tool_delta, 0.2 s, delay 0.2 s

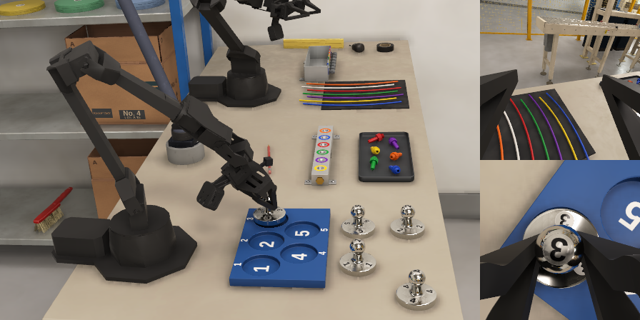R 2 721 1312, 40 89 23, 51 -1 -86, 26. L 179 519 2138, 80 14 -58, -57 -10 -82, 66. Camera 777, -3 42 91, 100 8 0

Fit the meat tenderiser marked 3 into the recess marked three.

R498499508500501499490 L500500500
